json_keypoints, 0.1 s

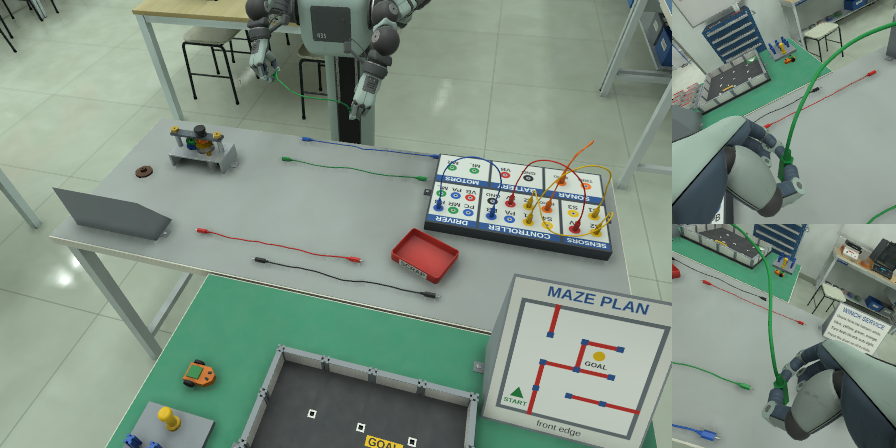R 523 -70 242, -1 41 -91, 96 -25 -13, 2, tips 16 28 90, 16 47 92, 6 38 53, -8 36 47. L 670 207 244, -6 -41 -91, -98 -12 12, 3, tips 15 -28 90, 15 -48 91, 5 -38 53, -9 -36 47. Base. Camera 1673 477 925, -65 -22 -73, -26 96 -5
{"right": {"points": [524.0, -119.9, 351.2, 511.9, -67.4, 243.4, 533.3, -73.1, 240.5], "thumb": [15.7, 27.6, 90.3], "index": [16.4, 47.5, 91.9], "middle": [5.6, 37.5, 52.5], "ring": [-8.5, 36.1, 46.9]}, "left": {"points": [677.3, 256.0, 353.6, 658.4, 206.0, 245.6, 680.7, 208.7, 242.8], "thumb": [14.9, -27.8, 89.6], "index": [15.4, -47.9, 91.1], "middle": [5.3, -38.2, 52.6], "ring": [-8.5, -36.1, 47.1]}, "base": [0.0, 0.0, 0.000]}

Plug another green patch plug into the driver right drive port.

{"right": {"points": [523.5, -119.1, 351.6, 512.4, -67.1, 243.6, 531.6, -72.2, 241.0], "thumb": [16.7, 35.8, 86.3], "index": [17.1, 40.0, 88.2], "middle": [5.6, 37.6, 52.4], "ring": [-8.5, 36.1, 46.8]}, "left": {"points": [676.7, 256.8, 353.8, 659.2, 206.8, 245.7, 678.9, 209.2, 243.3], "thumb": [15.0, -33.9, 86.6], "index": [16.3, -41.2, 87.4], "middle": [5.4, -37.5, 53.4], "ring": [-8.5, -36.1, 47.0]}, "base": [5.2, 51.9, -0.003]}
